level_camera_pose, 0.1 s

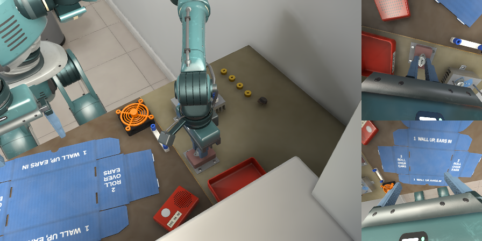R -342 471 330, 0 100 0, -87 0 -49, 110. L -20 636 404, 0 100 -1, -49 1 87, 17. Base. Camera 1459, -8 79 61, 99 10 0
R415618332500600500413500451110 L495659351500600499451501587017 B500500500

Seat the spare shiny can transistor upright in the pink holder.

L495660351500600499451501587008
